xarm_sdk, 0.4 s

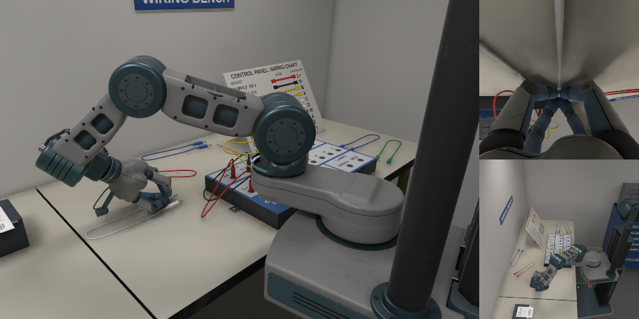R 552 31 844, -19 -74 -65, 56 -62 54, 4, tips 0 -14 154, 14 0 154, 0 9 153, -9 0 153. Base. Camera -93 601 1317, 53 -75 -41, -82 -58 0
arm.set_servo_cartesian([551.9, 31.1, 843.9, 139.9, 32.4, 17.9])
arm.set_gripper_position(23)
arm.move_thumb(0.0, -14.1, 154.3)
arm.move_index(13.6, 0.0, 154.3)
arm.move_middle(0.0, 9.3, 152.9)
arm.move_ring(-9.5, 0.0, 152.7)
base.move(0.0, 0.0, 0.0)

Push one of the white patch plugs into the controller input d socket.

arm.set_servo_cartesian([552.7, 31.7, 852.8, 139.9, 32.5, 17.9])
arm.set_gripper_position(0)
arm.move_thumb(0.0, 2.5, 144.8)
arm.move_index(-12.9, 0.0, 136.8)
arm.move_middle(0.0, -13.4, 136.9)
arm.move_ring(13.2, 0.0, 137.2)
